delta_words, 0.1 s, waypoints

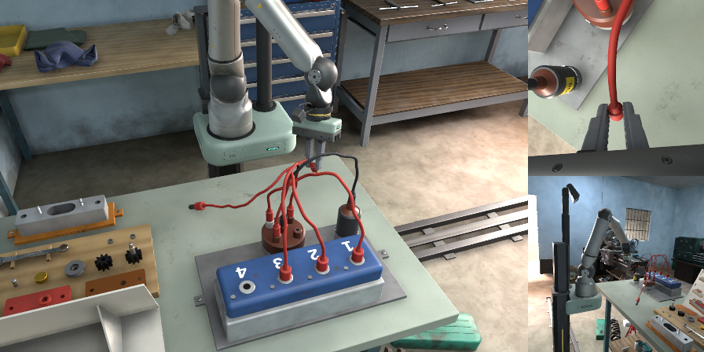R 123 643 881, -3 97 -24, -84 10 53, 15. Base. Camera 819, 0 61 79, 100 1 0

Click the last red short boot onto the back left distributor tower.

R left 9 up 9 near 58 tipnear 12 ccw 4 tipleft 9 close 15 B500500500
